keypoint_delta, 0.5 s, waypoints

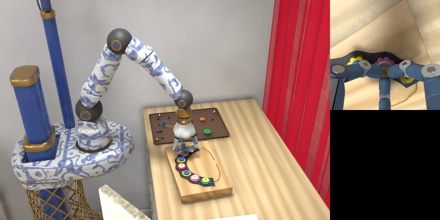R 48 968 1265, 1 100 0, 75 -1 66, 8, tips 0 -12 132, 11 6 132, -10 5 132. Base. Camera 1871, -2 52 86, 100 4 0

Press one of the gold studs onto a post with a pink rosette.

R500513499506500507494500497t500504498i494497496m506497496 B500500500
